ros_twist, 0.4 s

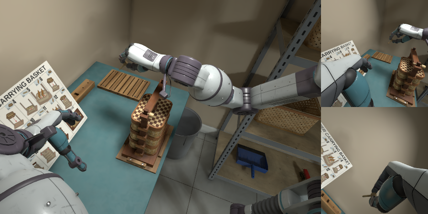R 746 -215 313, 61 -43 -66, 76 10 64, 1, tips 21 43 153, 24 73 155, 9 56 79. L 743 134 256, -47 -35 -81, -61 79 0, 119, tips 21 26 145, 30 -142 146, 5 -143 148. Base. Camera 487 456 795, 10 -71 -69, -95 -28 15

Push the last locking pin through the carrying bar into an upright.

right_twist: {linear: {x: -0.217, y: 0.069, z: 0.059}, angular: {x: 0.02, y: -0.48, z: -0.35}}
right_gripper: {position: 0.000}
right_thumb: {thumb_x: 0.000, thumb_y: 0.000, thumb_z: 0.000}
right_index: {index_x: 0.000, index_y: 0.000, index_z: 0.000}
right_middle: {middle_x: 0.000, middle_y: 0.000, middle_z: 0.000}
left_twist: {linear: {x: 0.000, y: 0.000, z: 0.000}, angular: {x: 0.00, y: 0.00, z: 0.00}}
left_gripper: {position: 0.119}
left_thumb: {thumb_x: 0.000, thumb_y: 0.000, thumb_z: 0.000}
left_index: {index_x: 0.000, index_y: 0.000, index_z: 0.000}
left_middle: {middle_x: 0.000, middle_y: 0.000, middle_z: 0.000}
cmd_vel: {linear: {x: 0.000, y: 0.000}, angular: {z: 0.000}}
